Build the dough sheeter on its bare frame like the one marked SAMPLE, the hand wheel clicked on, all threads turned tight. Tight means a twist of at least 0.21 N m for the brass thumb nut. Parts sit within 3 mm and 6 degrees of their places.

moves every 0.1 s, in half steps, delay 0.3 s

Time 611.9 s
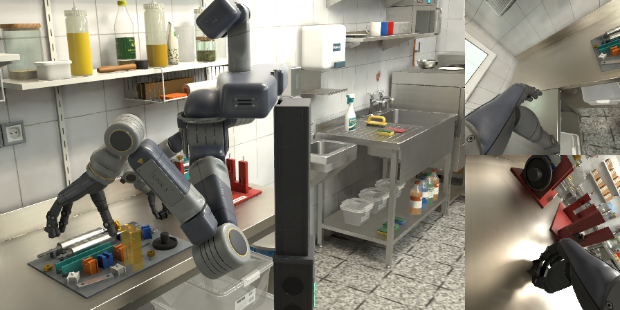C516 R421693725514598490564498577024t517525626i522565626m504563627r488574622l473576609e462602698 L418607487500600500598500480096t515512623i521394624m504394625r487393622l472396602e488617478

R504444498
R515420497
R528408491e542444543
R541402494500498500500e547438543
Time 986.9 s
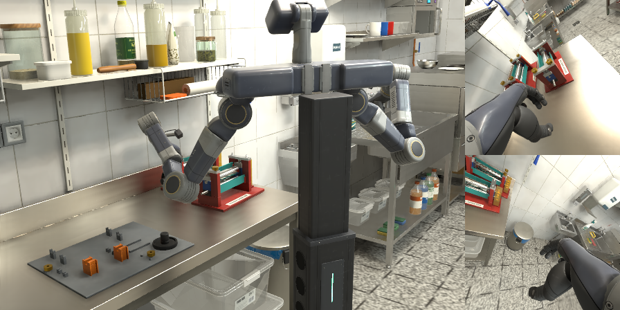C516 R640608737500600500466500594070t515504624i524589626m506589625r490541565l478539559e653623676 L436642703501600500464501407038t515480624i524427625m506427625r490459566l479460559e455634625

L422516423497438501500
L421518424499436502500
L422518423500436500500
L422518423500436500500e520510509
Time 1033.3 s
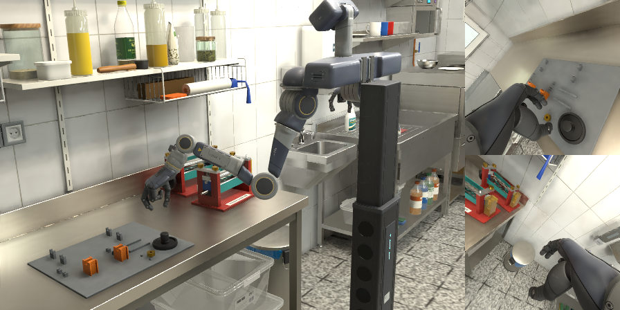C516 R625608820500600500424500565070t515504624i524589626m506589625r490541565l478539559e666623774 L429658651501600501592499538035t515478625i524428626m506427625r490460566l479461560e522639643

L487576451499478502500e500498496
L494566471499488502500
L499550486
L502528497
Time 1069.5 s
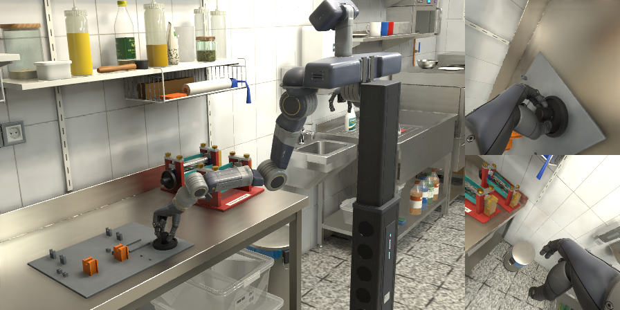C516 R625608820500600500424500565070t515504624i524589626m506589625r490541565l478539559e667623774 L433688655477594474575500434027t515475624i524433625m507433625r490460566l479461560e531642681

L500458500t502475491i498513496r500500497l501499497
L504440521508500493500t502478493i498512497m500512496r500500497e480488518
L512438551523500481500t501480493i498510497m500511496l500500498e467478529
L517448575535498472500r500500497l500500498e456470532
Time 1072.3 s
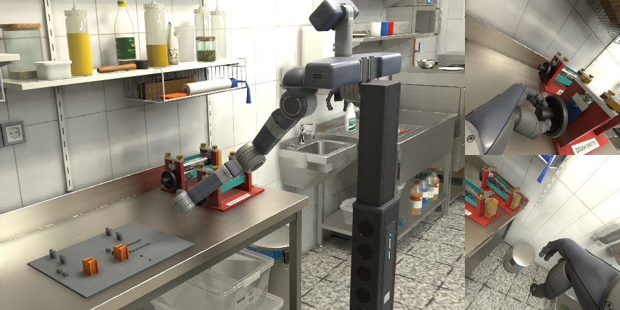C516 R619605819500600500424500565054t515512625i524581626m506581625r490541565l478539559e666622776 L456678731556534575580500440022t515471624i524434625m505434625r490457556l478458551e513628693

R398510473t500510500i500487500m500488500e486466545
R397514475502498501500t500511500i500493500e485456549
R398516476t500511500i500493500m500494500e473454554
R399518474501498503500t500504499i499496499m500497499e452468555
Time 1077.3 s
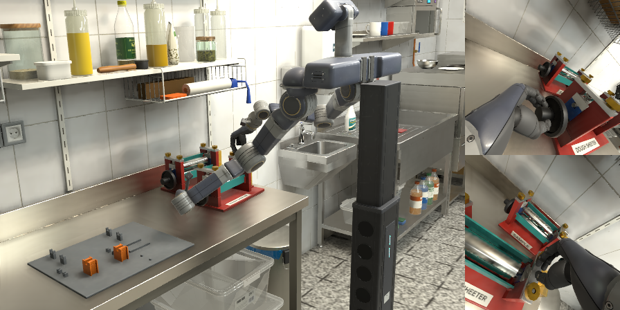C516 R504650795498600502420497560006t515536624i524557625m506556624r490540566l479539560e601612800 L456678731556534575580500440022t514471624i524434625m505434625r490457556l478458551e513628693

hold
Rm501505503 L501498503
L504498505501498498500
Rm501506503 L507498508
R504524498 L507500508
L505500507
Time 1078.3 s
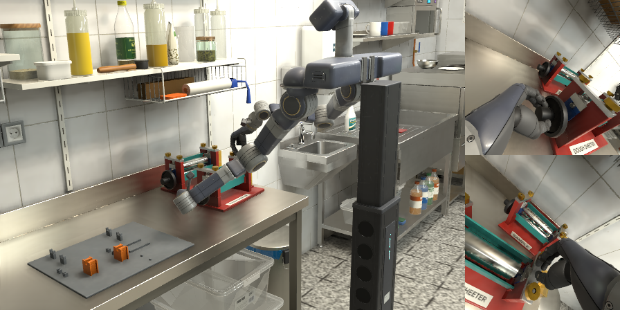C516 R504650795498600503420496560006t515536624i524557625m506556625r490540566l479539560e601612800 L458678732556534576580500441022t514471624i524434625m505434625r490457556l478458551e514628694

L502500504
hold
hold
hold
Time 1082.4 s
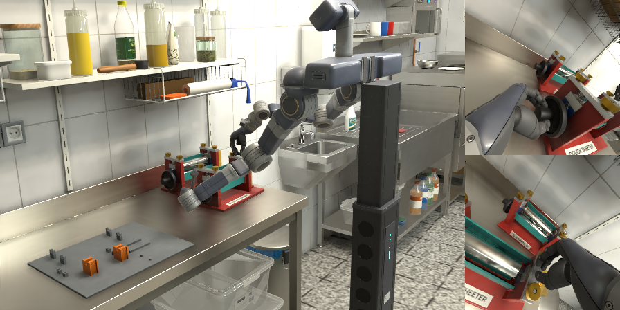C516 R504650795498600503421497561006t515536624i524557625m507557626r490540566l479539560e600612800 L461678737555534576581500441022t512471624i523434625m506434625r490457556l478458551e519629697

hold
Lt502479493i499510497
Li499509497m499510496
Rm501510503 L497500498t502480494
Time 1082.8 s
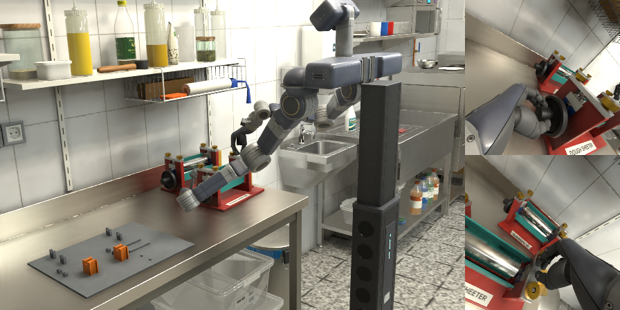C516 R504650795498600502421497561007t515536624i524557625m508558626r490540566l479539560e601612800 L460678736556534576580500441022t514471624i523434625m506434625r490457556l478458551e517629696

L496500495
hold
Rm500509503 L496500495
hold
Rm500509503
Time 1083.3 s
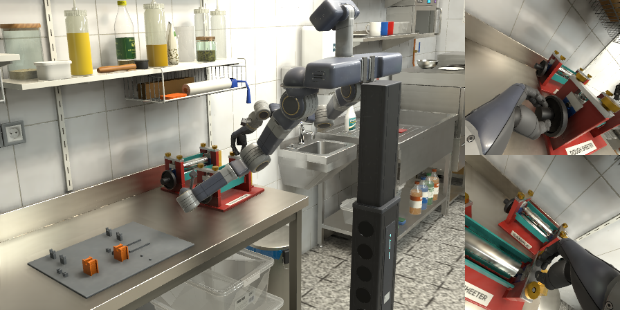C516 R504650795498600502420497560007t515536624i524557625m507558625r490540566l479539560e601612800 L460678736556534576581500441022t514471624i524434625m506434625r490457556l478458551e517629696

hold
hold
L498500499t501479493
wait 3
Rm501508503 L498500499
hold
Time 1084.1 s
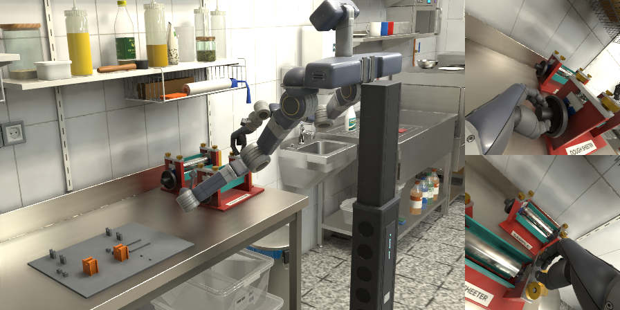C516 R504650795498600502420497560007t515536624i524557625m506558625r490540566l479539560e601612800 L460678736556534576580500441022t513471624i524434625m506434625r490457556l478458551e517629696

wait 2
R499494497 Lt500485496i499506499m500507498
R502468497 L498500496t500496499i500502499m500502499
R503438495m500504502 L484492479t500501500i500499500m500499500
R514418487m499495498e490464517 L475480460t500502500i500498500m500497500
R534422469m499493497e500470516 L475452455t500502499i500496500m500496500
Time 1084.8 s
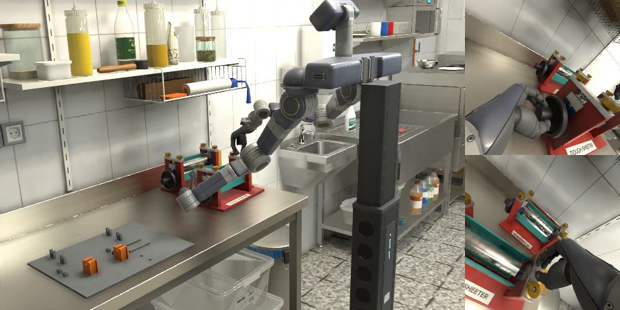C516 R504649794499600501420499560009t515536624i524557625m507563628r490540566l479539560e600612800 L460678736556533576580500441023t513472624i524434625m506434625r490457556l478458551e517629696

R552436454m500494497e509484512 L487426462t500504499i500495500m500496500r500500501
R564456445m500497499e515496506 L501412470t501509500i500491500m500491500r500503503l500501501
R568474447e517504503 L512406475r500502506l501502505
R558496455e517512498 L521408475t501506501l500502504
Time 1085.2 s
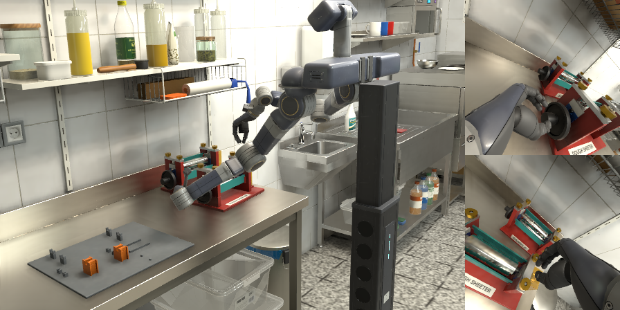C516 R508633790500600501420499560008t515536624i524557625m506560626r490540566l479539560e599606803 L455671729556534576581500441028t513475624i524431625m506431625r490457556l478458551e514628695

R543512465e514518496 L528410475502500501500r500500503l501502506
R524512479e508510498 L535414472t501501500r500500502
Re503504499 L540418468r500500502l501500504e535534483
L547422467m501500500r500500502l500500502e554574439
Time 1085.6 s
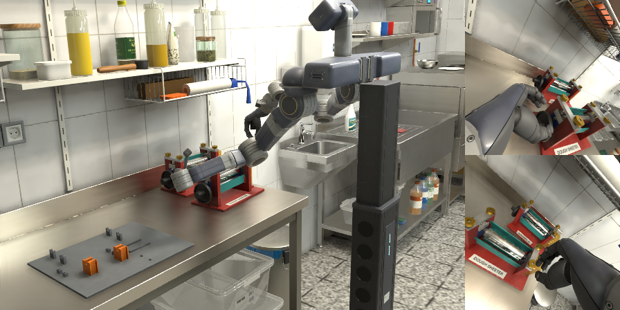C516 R521629780499600501420499560007t515536624i524557625m506558625r490540566l479539560e603607804 L457651723555534576581500441045t514483624i524423625m506423625r490459561l478460555e516625700

L559434470501502498500r500500502e557576426
L556460475r500500502e548552442
L546486480r500500502e537532461
L527500490e521516480
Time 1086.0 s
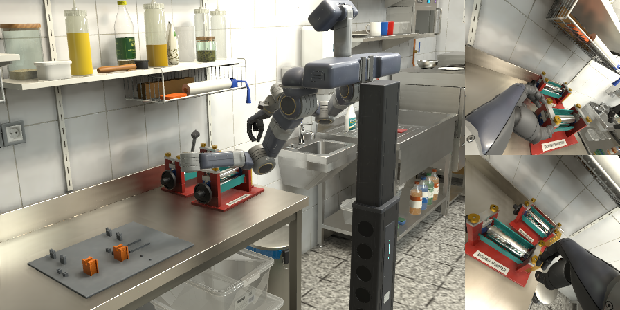C516 R522630778500600500420500560007t515536624i524557625m506558625r490540566l479539560e604608804 L466634716555535576581500441046t515484624i524423625m506422625r490460564l479461559e523632697

hold
hold
L501500498
Rt500496500i500505501m500505500
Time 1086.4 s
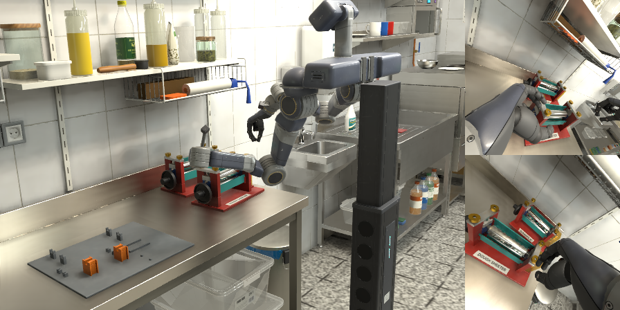C516 R523630778500600501420500560007t515536624i524557625m506558625r490540566l479539560e604608804 L474631713555534576581500441046t515484624i524423625m507422625r490460566l478461559e532640688

Rt500487500i500514501m500513500
Rt500481500i500519500m500519500
hold
hold
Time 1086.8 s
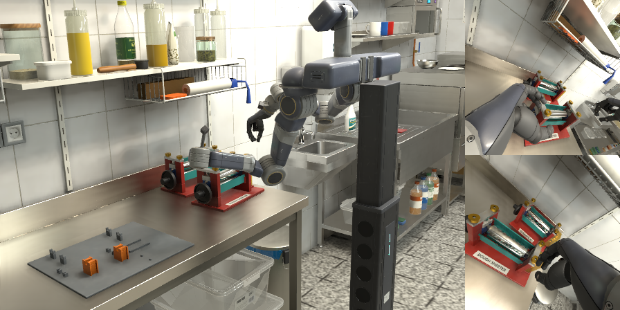C516 R522630778500600501420500560011t514534624i524559625m506560625r490540566l479539560e604608804 L474631713555534576581500441046t515484624i524423625m507422625r490460566l478461559e532640688

Ri500503500
hold
hold
hold
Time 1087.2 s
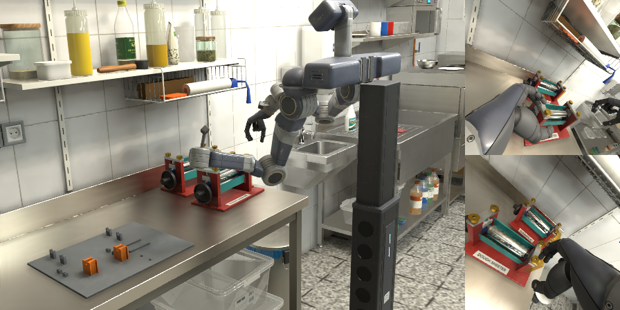C516 R522630778500600501420500560045t514517624i524576625m506577625r490540566l479539560e604608804 L474631713555534576581500441046t515484624i524423625m507422625r490460566l478461559e532640688

hold
hold
hold
hold
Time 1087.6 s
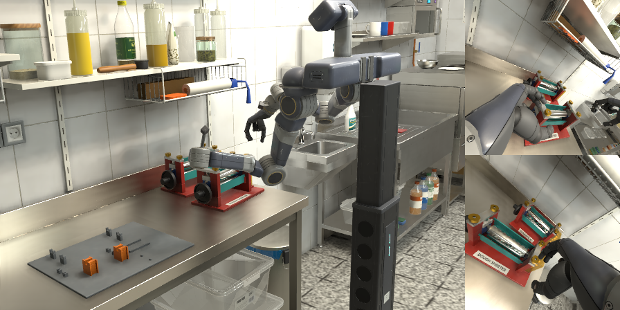C516 R522630778500600501420500560046t514516624i524577625m506577625r490540566l479539560e604608804 L474631713555534576581500441046t515484624i524423625m507422625r490460566l478461559e532640688

hold
hold
hold
hold
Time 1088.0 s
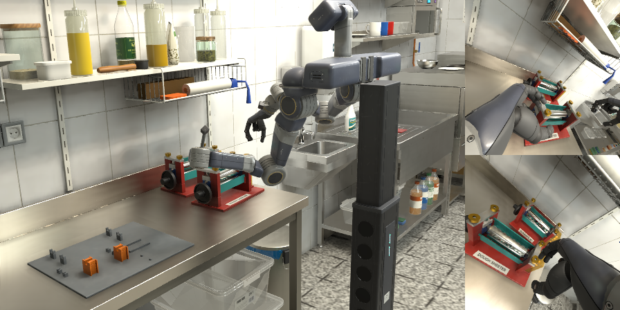C516 R522630778500600501420500560046t514516624i524577625m506577625r490540566l479539560e604608804 L474631713555534576581500441046t515484624i524423625m507422625r490460566l478461559e532640688

done
